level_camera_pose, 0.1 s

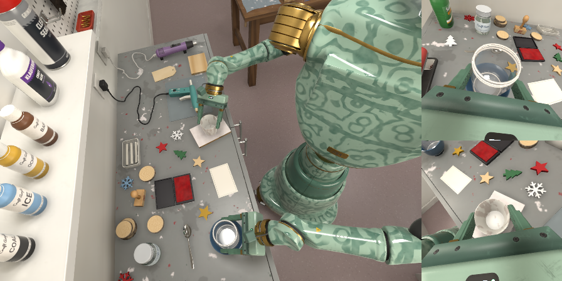R -103 764 504, -25 73 -64, -93 0 37, 69. L -48 759 86, -85 53 3, 5 1 100, 79. Camera 833, -11 87 48, 99 12 0
R474691376475573436407500537069 L488690271415553503505501600079

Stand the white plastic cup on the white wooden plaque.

R474691376475573437407500537067 L488690271415553504505501600073
